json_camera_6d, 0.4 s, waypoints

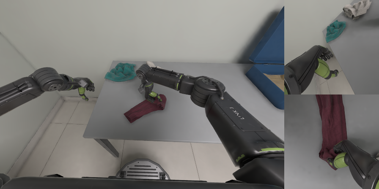R 108 41 655, 81 50 29, -53 44 72, 5, tips 15 38 123, 21 58 125, 4 58 125, -12 57 122, -28 59 109. L -290 -3 567, 0 64 77, -11 76 -64, 51, tips 15 -14 124, 21 -80 125, 4 -80 125, -13 -80 122, -28 -83 110. Base. Head 1 50. Camera 1332, 0 -64 -77
{"right": {"position": [0.108, 0.041, 0.655], "rotation": [-0.234, 0.743, -0.627, -0.532, 0.442, 0.722], "gripper": 0.005, "thumb": [0.015, 0.038, 0.123], "index": [0.021, 0.058, 0.125], "middle": [0.004, 0.058, 0.125], "ring": [-0.012, 0.057, 0.122], "little": [-0.028, 0.059, 0.109]}, "left": {"position": [-0.290, -0.003, 0.567], "rotation": [0.993, 0.090, -0.070, -0.114, 0.760, -0.640], "gripper": 0.051, "thumb": [0.015, -0.014, 0.124], "index": [0.021, -0.080, 0.125], "middle": [0.004, -0.080, 0.125], "ring": [-0.013, -0.080, 0.122], "little": [-0.028, -0.083, 0.110]}, "base": [0.000, 0.000, 0.000], "head": [0.026, 0.872]}

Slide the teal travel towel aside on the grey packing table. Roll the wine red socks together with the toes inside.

{"right": {"position": [0.100, 0.041, 0.660], "rotation": [-0.238, 0.743, -0.626, -0.660, 0.348, 0.665], "gripper": 0.020, "thumb": [0.015, 0.028, 0.125], "index": [0.021, 0.065, 0.125], "middle": [0.004, 0.064, 0.125], "ring": [-0.012, 0.064, 0.122], "little": [-0.028, 0.068, 0.109]}, "left": {"position": [-0.290, -0.003, 0.567], "rotation": [0.993, 0.091, -0.070, -0.114, 0.760, -0.640], "gripper": 0.052, "thumb": [0.015, -0.014, 0.124], "index": [0.021, -0.079, 0.125], "middle": [0.004, -0.080, 0.125], "ring": [-0.013, -0.080, 0.122], "little": [-0.028, -0.083, 0.110]}, "base": [0.000, 0.000, 0.000], "head": [0.026, 0.873]}
